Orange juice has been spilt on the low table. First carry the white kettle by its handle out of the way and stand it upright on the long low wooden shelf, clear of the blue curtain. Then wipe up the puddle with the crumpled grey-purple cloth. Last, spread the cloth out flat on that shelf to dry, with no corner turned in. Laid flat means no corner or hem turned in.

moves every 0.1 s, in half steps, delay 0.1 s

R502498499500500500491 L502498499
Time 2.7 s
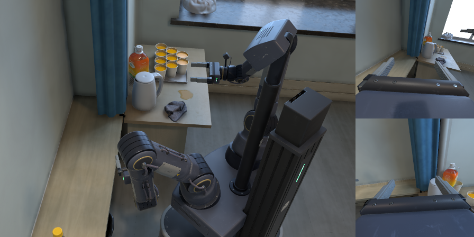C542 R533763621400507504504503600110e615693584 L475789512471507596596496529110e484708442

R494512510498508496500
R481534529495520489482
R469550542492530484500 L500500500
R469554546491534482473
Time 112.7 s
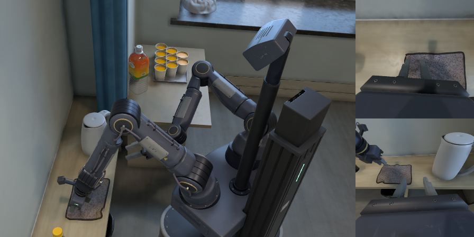C542 R467811533412548492491500600045e545752604 L418837479463593503508500600026e473710479

L487528502500492500500
L492526502
L493526499
L496516500
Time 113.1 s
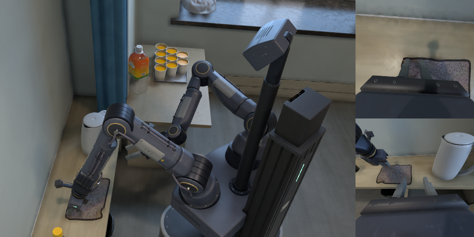C542 R467811532412547492491500600045e545752604 L415843479463593501503500600026e467716480

hold
L500500500500500500490
hold
hold
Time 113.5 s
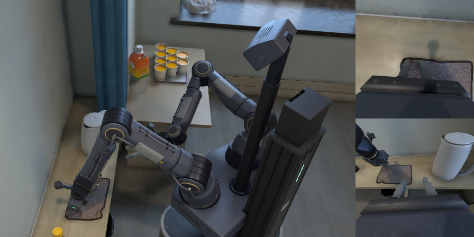C542 R467811533412547492491500600045e545752604 L415845479463593501503500600026e466717477

hold
hold
L503500501500500500497
hold
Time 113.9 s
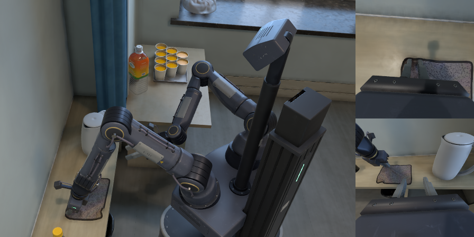C542 R467811532412547492491500600045e545752604 L415845479463593501503500600014e466717478

hold
L503500501500500500494
hold
hold
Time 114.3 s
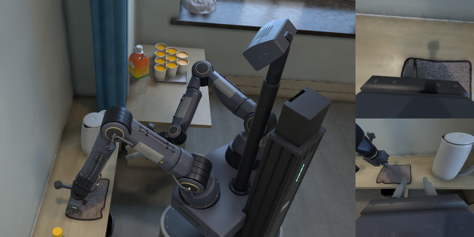C542 R467811532412547492491500600045e545752604 L415845480463593501502500600007e466717478

hold
hold
hold
hold
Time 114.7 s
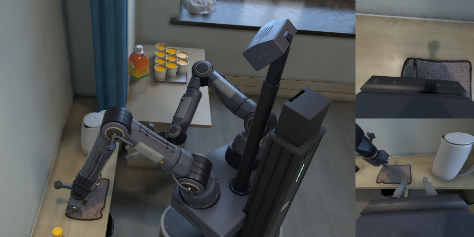C542 R467811532412547492491500600045e545752604 L415845480463593501502500600007e466717478

hold
hold
hold
hold
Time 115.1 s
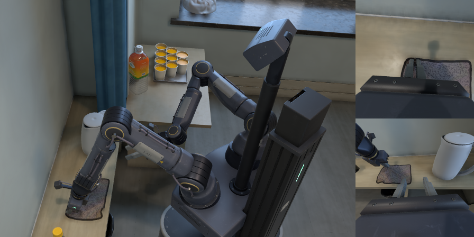C542 R467811532412547492491500600045e545752604 L415845480463593501502500600007e466717478

hold
hold
hold
hold
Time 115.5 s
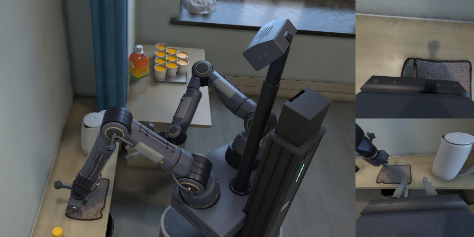C542 R467811532412547492491500600045e545752604 L415845480463593501502500600007e466717478

hold
hold
hold
hold
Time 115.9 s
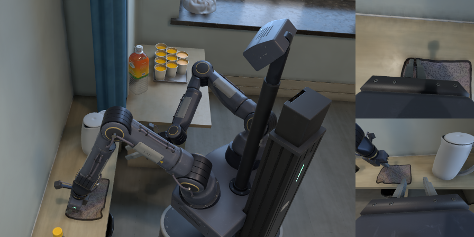C542 R467811532412547492491500600045e545752604 L415845480463593501502500600007e466717478

hold
hold
hold
hold
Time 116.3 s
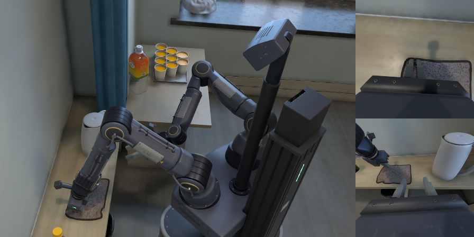C542 R467811532412547492491500600045e545752604 L415845480463593501502500600007e466717478

hold
hold
hold
hold
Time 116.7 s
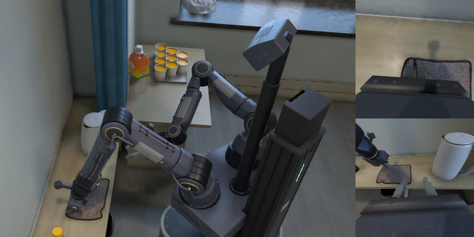C542 R467811532412547492491500600045e545752604 L415845480463593501502500600007e466717478

hold
hold
hold
hold
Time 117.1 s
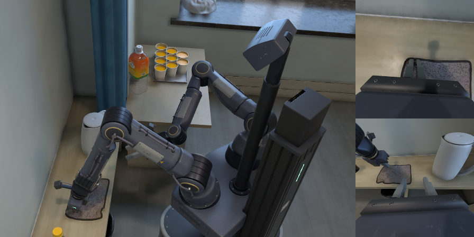C542 R467811532412547492491500600045e545752604 L415845480463593501502500600007e466717478

hold
hold
hold
hold
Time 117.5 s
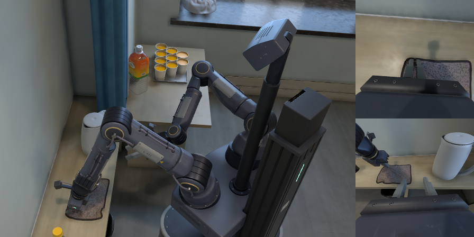C542 R467811532412547492491500600045e545752604 L415845480463593501502500600007e466717478

hold
hold
hold
hold
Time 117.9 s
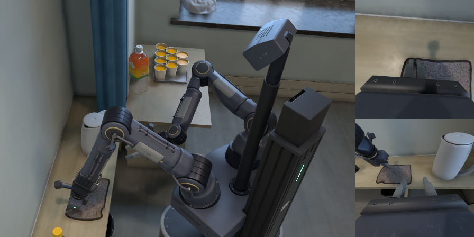C542 R467811532412547492491500600045e545752604 L415845480463593501502500600007e466717478

hold
hold
hold
hold
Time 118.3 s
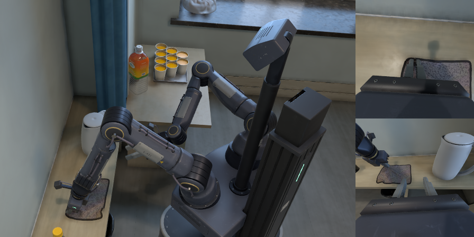C542 R467811532412547492491500600045e545752604 L415845480463593501502500600007e466717478

hold
hold
hold
hold
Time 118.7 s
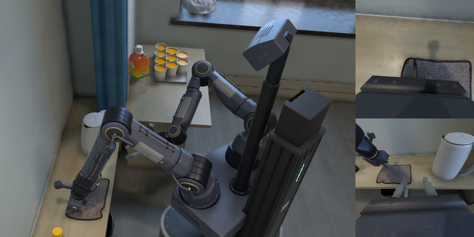C542 R467811532412547492491500600045e545752604 L415845480463593501502500600007e466717478

hold
hold
hold
hold
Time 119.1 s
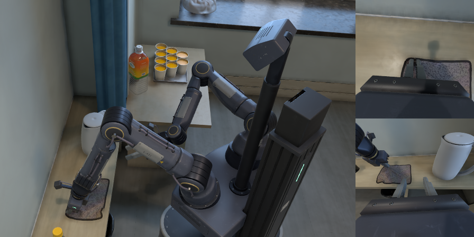C542 R467811532412547492491500600045e545752604 L415845480463593501502500600007e466717478

hold
hold
hold
L506498499491498500500e506504562
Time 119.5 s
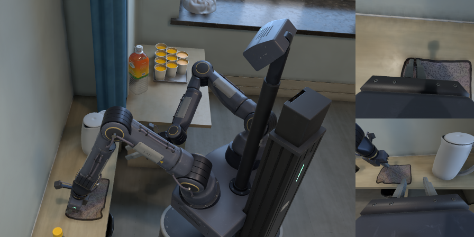C542 R467811532412547492491500600045e545752604 L415845480463593501502500600007e466717478

L507494501482494500500
L506486504476492501500e536528696
L503478501471488501500e556554718
L501470502468488502500e574580709
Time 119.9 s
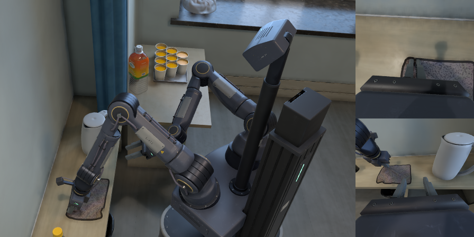C542 R467811533412547492491500600045e545752604 L416843480463592488498512599006e469719499

L501470502466486503495
L501470502466486503500
L501472502467486501500
L503476501471488501500
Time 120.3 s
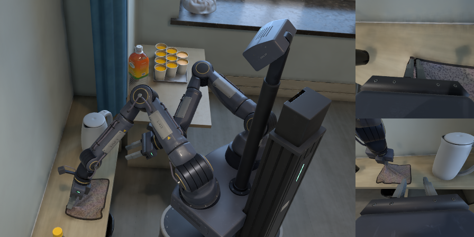C542 R467811533412547492491500600045e545752604 L416838480464586464489535593005e485737536

L503486501
hold
L501498497
L502500499498500501500
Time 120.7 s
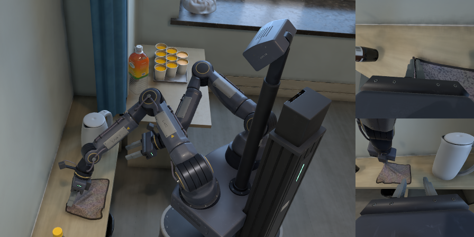C542 R467811533412547492491500600045e545752604 L416835480466582454485543589003e493750546

hold
hold
L500498500
hold
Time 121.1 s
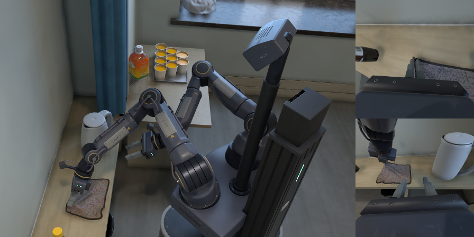C542 R467811533412547492491500600045e545752604 L416836480465582454485544589003e493750547

hold
hold
L501512497
L502526495503500501500
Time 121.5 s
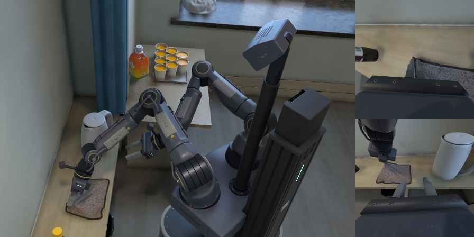C542 R467811533412547492491500600045e545752604 L416836481465582454485544589003e493750547

L502532499513506500500
L501524506524510499500
L501516511530512498500
L503514510532512498500
